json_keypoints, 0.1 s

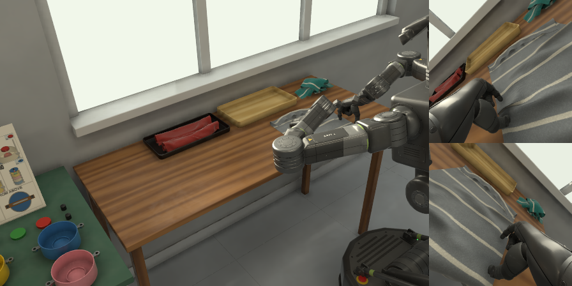R 417 -25 14, 0 0 -100, 100 0 0, 44, tips 15 6 124, 15 88 125, 6 43 74, -10 40 66, -21 39 59. L 437 225 15, 1 0 -100, -100 0 -1, 21, tips 15 -20 125, 15 -71 126, 7 -43 73, -10 -40 64, -21 -39 58. Base. Camera -542 1259 937, 71 -44 -55, -56 -82 -6
{"right": {"points": [416.9, -24.3, 134.5, 384.7, -24.8, 14.5, 448.8, -24.9, 14.4], "thumb": [15.3, 6.4, 124.2], "index": [14.9, 87.7, 125.4], "middle": [6.2, 43.4, 73.9], "ring": [-9.7, 40.5, 66.1], "little": [-21.3, 38.9, 59.4]}, "left": {"points": [436.2, 224.7, 135.3, 416.0, 225.0, 15.2, 457.5, 225.0, 15.4], "thumb": [15.2, -20.4, 124.5], "index": [15.3, -70.6, 125.7], "middle": [6.6, -43.2, 72.6], "ring": [-9.5, -40.4, 64.4], "little": [-21.3, -39.3, 58.2]}, "base": [0.0, 0.0, 0.000]}

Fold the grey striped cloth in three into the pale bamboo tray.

{"right": {"points": [416.6, -24.3, 131.7, 384.5, -25.1, 11.8, 448.5, -25.2, 11.7], "thumb": [14.7, 6.8, 124.2], "index": [14.9, 86.0, 125.4], "middle": [6.2, 43.4, 73.7], "ring": [-9.8, 40.5, 66.3], "little": [-21.1, 38.9, 59.4]}, "left": {"points": [436.4, 224.8, 131.9, 416.7, 225.3, 11.9, 455.4, 225.2, 11.8], "thumb": [15.1, -23.3, 124.0], "index": [15.3, -66.6, 125.1], "middle": [6.5, -43.4, 72.0], "ring": [-9.5, -40.4, 64.2], "little": [-20.9, -39.4, 57.8]}, "base": [0.0, 0.1, 0.000]}
